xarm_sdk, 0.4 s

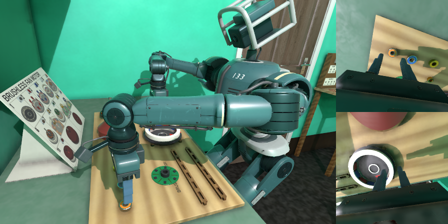R 391 -105 90, -1 0 -100, -2 -100 0, 31. L 579 294 70, 0 1 -100, 8 -100 -1, 48. Base. Camera 611 671 431, -31 -87 -38, -95 31 5
right.set_servo_cartesian([390.6, -105.4, 90.0, -180.0, 0.4, -1.1])
right.set_gripper_position(237)
left.set_servo_cartesian([579.3, 293.9, 69.7, -179.3, 0.1, 4.6])
left.set_gripper_position(370)
base.move(0.0, 0.0, 0.0)

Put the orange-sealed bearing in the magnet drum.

right.set_servo_cartesian([436.7, -148.8, 149.1, -180.0, 0.5, -2.9])
left.set_servo_cartesian([579.4, 294.1, 50.2, -179.3, 0.0, -0.1])
base.move(-0.1, -0.1, 0.0)
